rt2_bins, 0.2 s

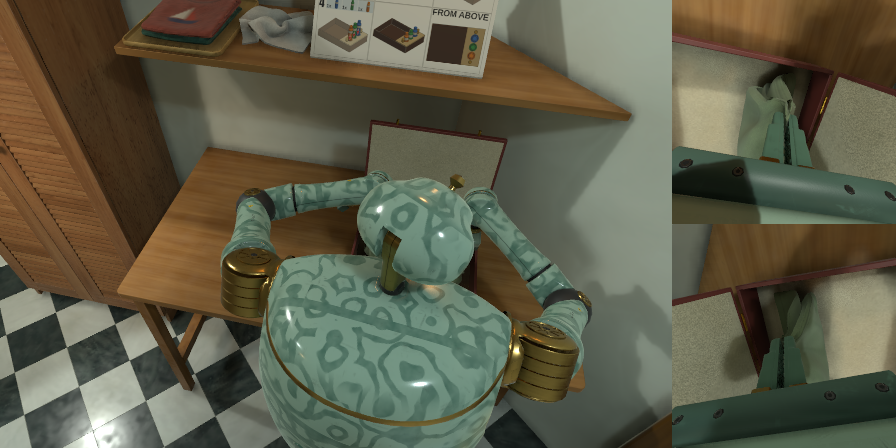R 530 -130 193, 30 3 -95, -94 -15 -30, 4. L 507 115 193, 28 2 -96, 96 7 28, 4. Base. Camera -363 -33 1184, 64 19 -75, 30 -95 1

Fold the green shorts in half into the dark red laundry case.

0 122 127 122 128 128 128 255 122 128 123 128 128 128 255 128 128 128
